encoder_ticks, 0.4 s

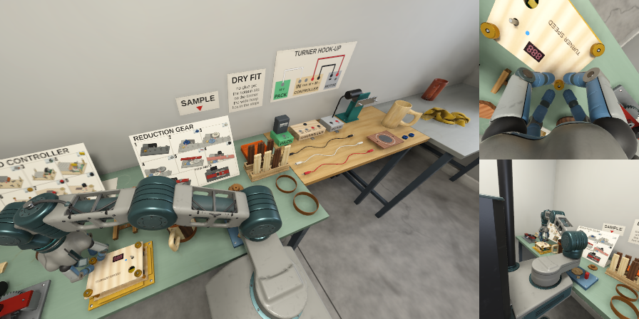R joints 2 -79 59 41 -1 81 -10, 344 514 80, 0 0 -100, 4 100 0, 30, tips 0 -25 157, 24 0 157, 0 25 158, -25 0 158. Torso joints 585. Base. Camera 15 133 708, 65 -26 -71, -37 -93 0
2066,1154,2714,2511,2042,2965,1930,30,0,-25,157,24,0,157,0,25,158,-25,0,158,585,0,0,2048

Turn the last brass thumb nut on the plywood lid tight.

2087,1133,2753,2452,2031,2987,1360,30,0,-24,157,24,0,157,0,25,157,-25,0,157,591,0,0,2048
